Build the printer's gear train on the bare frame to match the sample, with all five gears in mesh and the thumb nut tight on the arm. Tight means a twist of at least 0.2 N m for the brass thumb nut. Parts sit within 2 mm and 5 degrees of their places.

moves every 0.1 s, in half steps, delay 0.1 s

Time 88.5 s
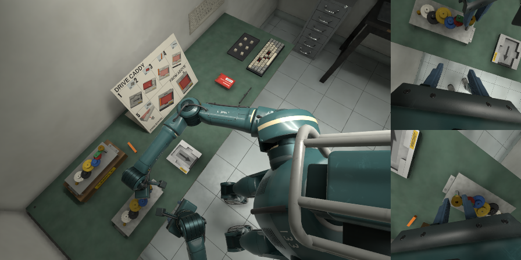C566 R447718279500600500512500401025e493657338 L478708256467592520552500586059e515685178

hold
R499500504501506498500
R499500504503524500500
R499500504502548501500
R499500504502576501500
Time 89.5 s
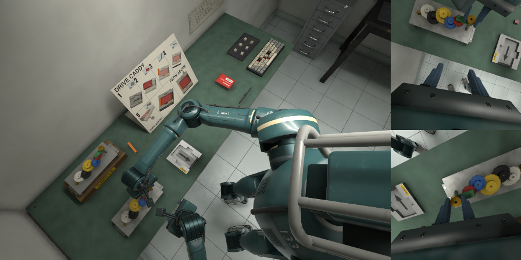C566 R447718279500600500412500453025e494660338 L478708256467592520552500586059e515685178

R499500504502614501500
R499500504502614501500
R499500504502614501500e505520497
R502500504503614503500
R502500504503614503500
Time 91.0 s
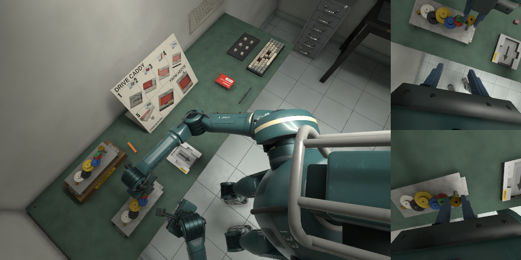C566 R447718279500600500576500565025e498672334 L478708256467592520552500586059e515685178

R502500501502612501500
R502500501502614501500
R502500501502608501500
R500500500502588501500
R500500500502566501500
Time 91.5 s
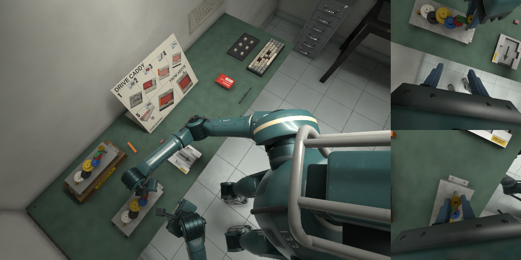C566 R447718280501600500597499477025e500677331 L478708256467592520552500586059e515685178

R500500500500536503500
hold
R500500500500502500500
hold
hold
R502500501500500500515
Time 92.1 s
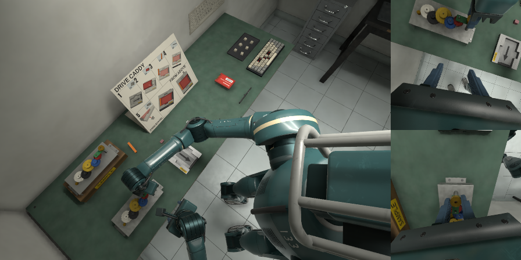C566 R447718280500600500592500461025e500678331 L478708256467592520552500586059e515685178

R500500500500500500509
hold
hold
R500500500500496500500
R500500500500478500500
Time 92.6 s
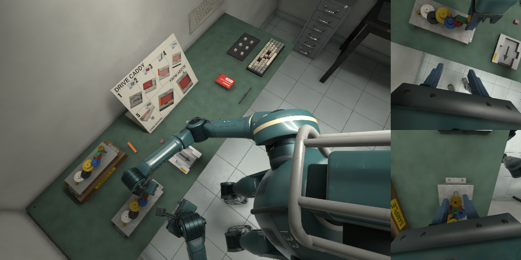C566 R447718280500600500592500462034e500678331 L478708256467592520552500586059e515685178

R500500500500454500500
R500500500500424500500
R502500501500400497500
R502500501500390497500
R499500502498390499500
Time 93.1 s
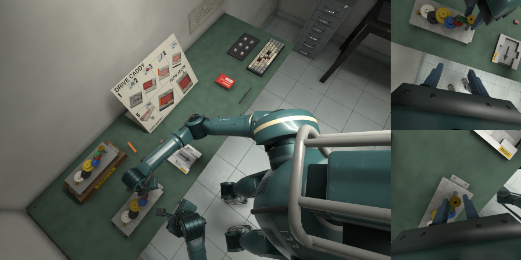C566 R447718280500600501595500531034e498674333 L478708256467592520552500586059e515685178

R499500502498390499500
R500500500500388497500
R500500500500388497500
R500500500498388499500
R499500502498388499500
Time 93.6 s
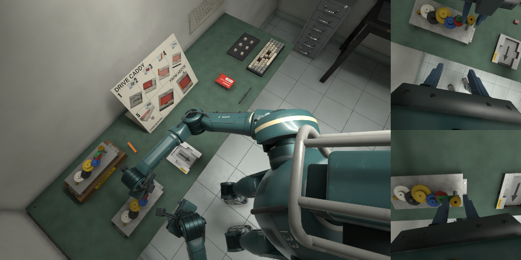C566 R447718280500600500516500599034e497669336 L478708256467592520552500586059e515685178

R500500500498388499500
R500500500500388497500e497490503
R500500500500388497500
R500500500500388497500
R500500500498388499500
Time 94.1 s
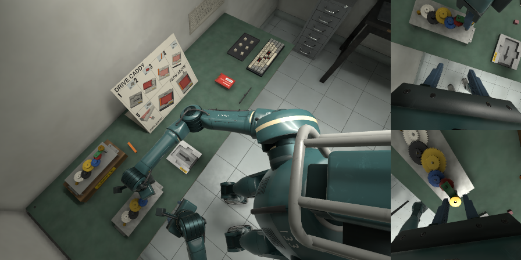C566 R447718280501600501432500573034e495665337 L478708256467592520552500586059e515685178

R500500500498388499500
R502500501498390499500
R499498502498388499500
R500500500500388497500
R500500500500388497500
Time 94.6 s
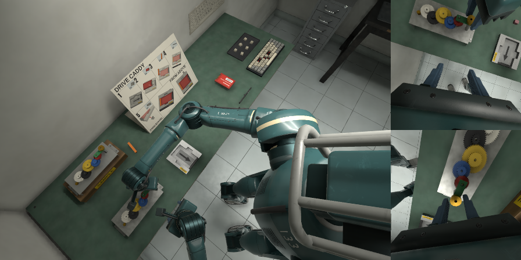C566 R447718280500600500402500481034e494661338 L478708256467592520552500586059e515685178

R500500500498388499500
R500500500498388499500
R500500500500388497500
R500500500500388497500
R500500500498394499500
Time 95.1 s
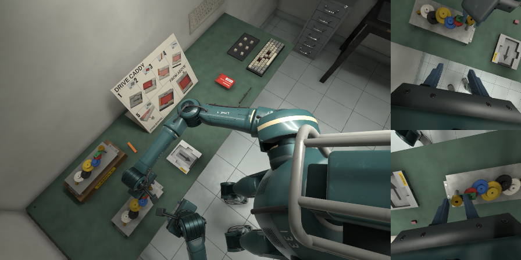C566 R447718280501600500463501407034e493658338 L478708256467592520552500586059e515685178

R499500502500410500500
R500498500500434500500
R500500500500464500500
hold
hold
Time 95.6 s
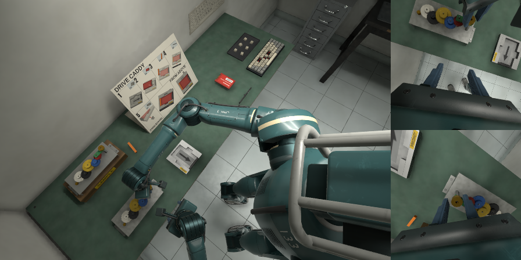C566 R447718280500600500513500401034e493657339 L478708256467592520552500586059e515685178

R500500500501500498467
hold
hold
R499500504500502500500
R499500504500506500500
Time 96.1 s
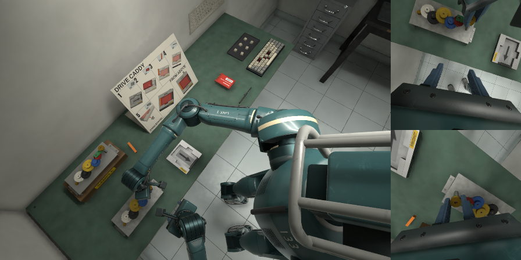C566 R447718279500600500513500401025e493657338 L478708256467592520552500586059e515685178

R499500504500524500500
R499500504502546501500
R499500504502576501500
R499500504502598501500
R499500504502608501500e506514502
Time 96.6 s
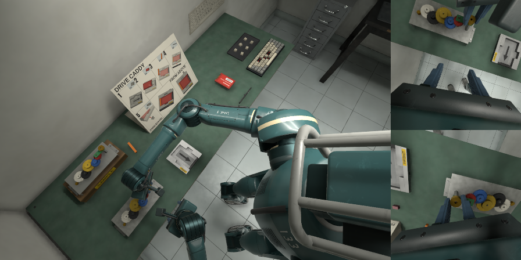C566 R447718279501600500464500407025e493658338 L478708256467592520552500586059e515685178

R499500504503612503500
R499500504503612503500
R499500504503612503500
R501500506503612503500
R501500506503614503500
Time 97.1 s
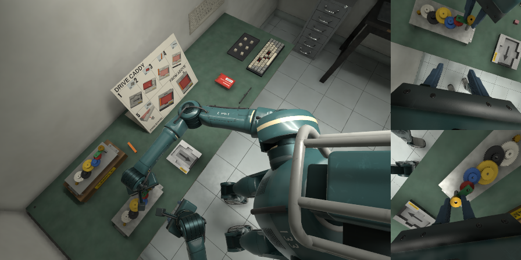C566 R447718279501600500402500479025e494661338 L478708256467592520552500586059e515685178

R501500506502612501500
R499500504502612501500
R502500504503612503500e505520497
R502500504503612503500
R502500504503612503500
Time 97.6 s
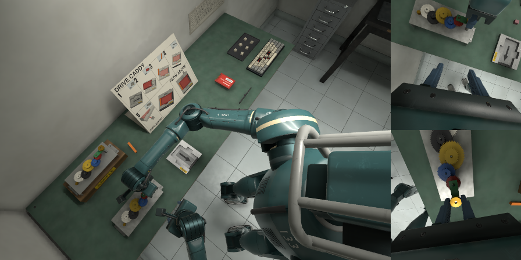C566 R447718279500600500429501570025e495665337 L478708256467592520552500586059e515685178

R502500504503612503500
R500500503503612503500
R500500503502612501500
R500500503502612501500
R500500503502612501500
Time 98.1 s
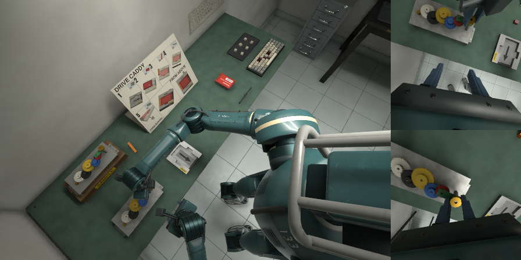C566 R447718279500600500520500598025e497669336 L478708256467592520552500586059e515685178

R502500501503612503500
R502500501503610503500
R502500501502610501500
R502500501500610500500
R502500501502612501500e510524485
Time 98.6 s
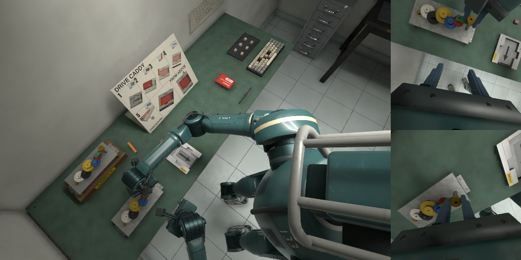C566 R447719280500600500596500527025e498673334 L478708256467592520552500586059e515685178

R502500501502606501500
R502500501502588501500
R500500500500564500500
R501500498500538500500
hold
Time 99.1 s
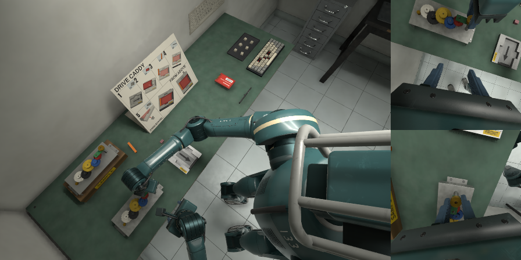C566 R447719280500600501595500470025e500677331 L478708256467592520552500586059e515685178

R500500500
hold
R500500500500502500514
R500500500500502500508
hold
hold
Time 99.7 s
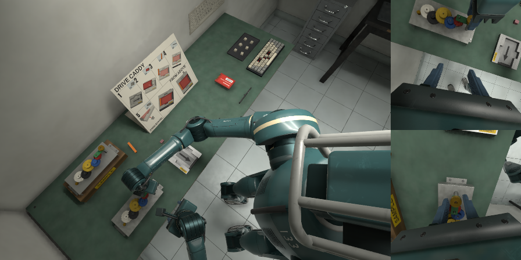C566 R447719280500600501595500469033e500677331 L478708256467592520552500586059e515685178

R500500500500496500500
R500500500500484500500
R500498500500470500500
R500498500500452500500
R500498500498438499500
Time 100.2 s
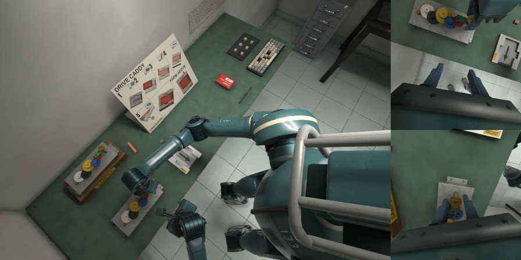C566 R447718280500600501599500488033e499676332 L478708256467592520552500586059e515685178

R500498500498442499500
R500498500500458500500
R500500500500478500500
hold
hold
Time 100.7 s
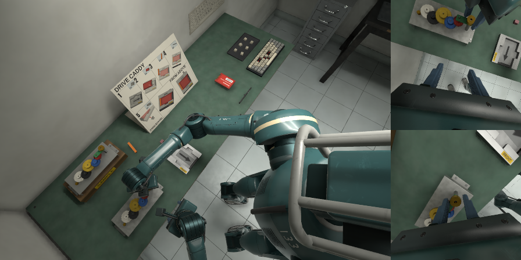C566 R447718280500600500598500521033e499674333 L478708256467592520552500586059e515685178

R500500500500500500467
hold
hold
hold
R500500500500504500500
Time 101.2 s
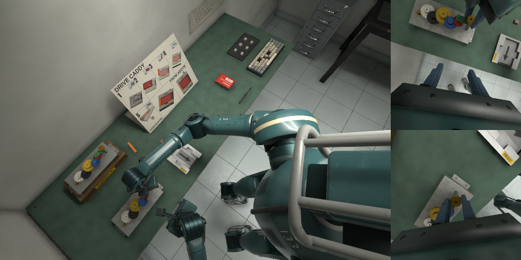C566 R447718280500600500598500521025e499674333 L478708256467592520552500586059e515685178

R500500500500520500500
R500500500500538500500
R500500500500548500500
R500500500502546501500
R500500500502530501500
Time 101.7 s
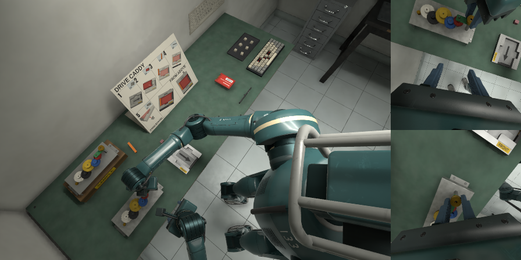C566 R447718280500600500600500491025e499676332 L478708256467592520552500586059e515685178

R501500498500512500500
hold
hold
R500500500500502500515
R500500500500502500509
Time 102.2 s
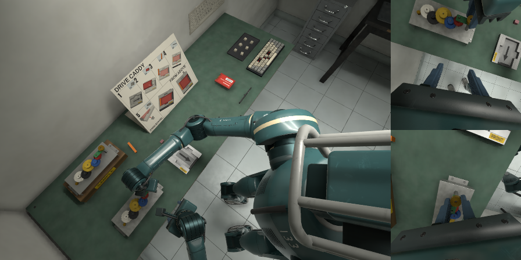C566 R447718280500600501599500486030e499676332 L478708256467592520552500586059e515685178

hold
hold
R500494500
R500484500
R502464501
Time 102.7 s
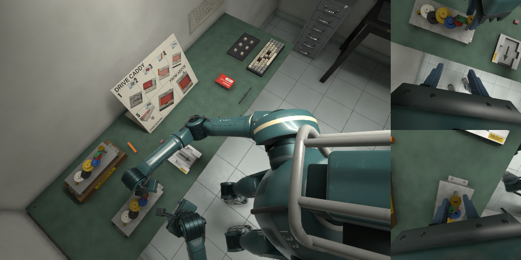C566 R447717280500600501599500485034e499676332 L478708256467592520552500586059e515685178

R506444502
R510442503500492503512
R515456504501482508500
R518472507500472513500e504486537
R521480506499468514500e507484545
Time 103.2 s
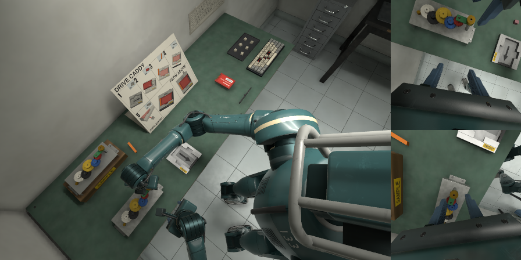C566 R450704281492600500600508500046e498672337 L478708256467592520552500586059e515685178

R523480506499468514500
R526482506500468516500
R528482507500468516500
R525482507500470516500
R525482507499470514500
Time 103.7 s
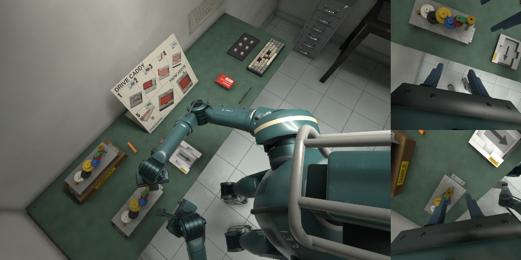C566 R457699283478597496593522528046e502670347 L478708256467592520552500586059e515685178

R526484506499470514500
R522484505500474513500
R516488503501480508500
R509494502501488506500
R504498501
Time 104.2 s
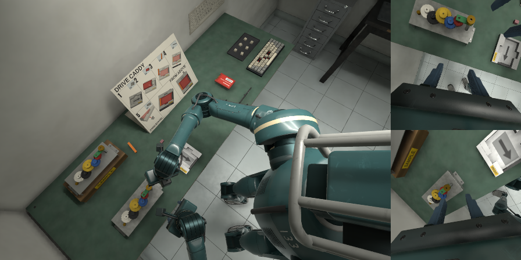C566 R461696284470595491585530544046e506669354 L478708256467592520552500586059e515685178

hold
hold
hold
hold
hold
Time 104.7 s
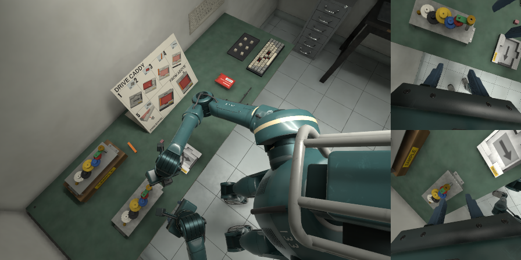C566 R461696284470595491585530544046e506669354 L478708256467592520552500586059e515685178

hold
hold
hold
hold
hold
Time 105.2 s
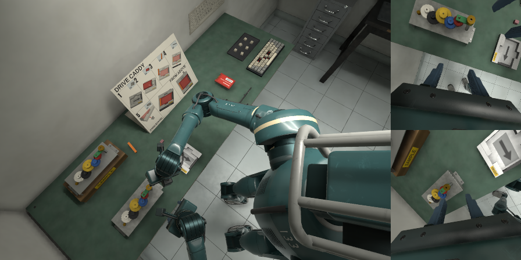C566 R461696284470595491585530544046e506669354 L478708256467592520552500586059e515685178

done
